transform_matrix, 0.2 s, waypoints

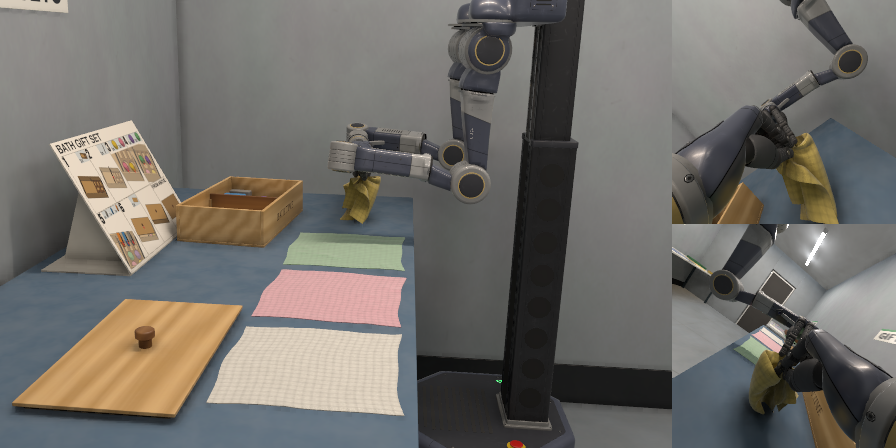R 353 -42 114, -8 66 -74, -9 74 67, 0, tips 7 51 120, 21 46 124, 5 65 124, -12 51 120, -28 54 109. L 352 13 129, -8 -66 -75, 9 74 -66, 0, tips 14 -39 125, 21 -51 126, 3 -49 124, -12 -47 122, -28 -49 109. Base. Camera 247 1848 475, 9 -96 -26, -99 -10 2
right matrix: -0.993 -0.085 -0.083 0.353 -0.119 0.738 0.665 -0.042 0.005 0.670 -0.743 0.114; gripper: 0.000; thumb: 0.007 0.051 0.120; index: 0.021 0.046 0.124; middle: 0.005 0.065 0.124; ring: -0.012 0.051 0.120; little: -0.028 0.054 0.109
left matrix: -0.993 0.089 -0.075 0.352 0.117 0.743 -0.659 0.013 -0.003 -0.663 -0.749 0.129; gripper: 0.000; thumb: 0.014 -0.039 0.125; index: 0.021 -0.051 0.126; middle: 0.003 -0.049 0.124; ring: -0.012 -0.047 0.122; little: -0.028 -0.049 0.109
base: 0.000 0.000 0.000

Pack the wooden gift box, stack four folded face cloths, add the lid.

right matrix: -0.995 -0.072 -0.073 0.351 -0.102 0.739 0.666 -0.061 0.006 0.670 -0.742 0.104; thumb: 0.019 0.074 0.107; index: 0.019 0.029 0.115; middle: 0.004 0.058 0.122; ring: -0.012 0.051 0.119; little: -0.027 0.054 0.109
left matrix: -0.996 0.072 -0.061 0.349 0.094 0.745 -0.660 -0.007 -0.002 -0.663 -0.748 0.128; thumb: 0.020 -0.078 0.105; index: 0.018 -0.028 0.115; middle: 0.005 -0.043 0.120; little: -0.028 -0.048 0.109
